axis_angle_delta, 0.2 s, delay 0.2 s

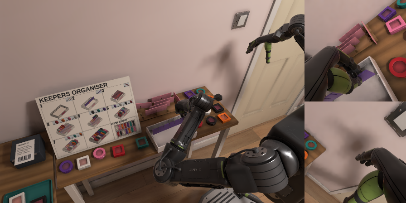R 450 -333 1077, 0 0 -100, 100 0 0, 96, tips 15 -12 123, 21 106 124, 4 106 125, -13 107 122, -28 104 102. L 452 121 885, 2 2 -100, -99 13 -1, 0, tips 15 -39 124, 24 -53 125, 6 -53 125, -10 -42 56, -22 -41 51. Base. Camera -24 613 1621, 61 -39 -69, -54 -84 -1

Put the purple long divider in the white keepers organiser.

right rotation: -0.71 -0.70 0.09 0.1
left position: 0.0 -0.1 -1.0; rotation: 0.34 -0.73 0.60 0.8; thumb: 0.1 -1.1 -0.4; index: -0.1 0.5 -0.2; middle: -0.1 0.5 -0.3; ring: 0.0 0.0 0.0; little: 0.1 0.0 0.0
base: 0.0 0.0 0.0
